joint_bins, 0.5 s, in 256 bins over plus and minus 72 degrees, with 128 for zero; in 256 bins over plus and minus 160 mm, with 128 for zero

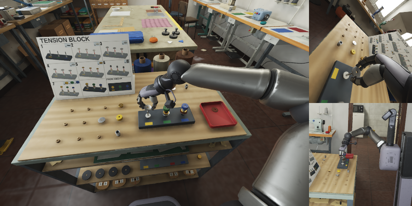R joints 132 46 61 111 -56 -45 -13, 453 -22 104, 2 2 -100, 42 91 2, 26, tips 13 20 104, 20 58 106, 5 58 105, -9 36 47. Torso joints 619. Base. Head -7 47. Camera 130 -11 471, 68 -8 -73, -12 -99 0

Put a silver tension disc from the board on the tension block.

126 128 130 127 128 127 127 34 128 126 129 128 128 128 128 129 128 128 128 128 128 128 128 128 128 128
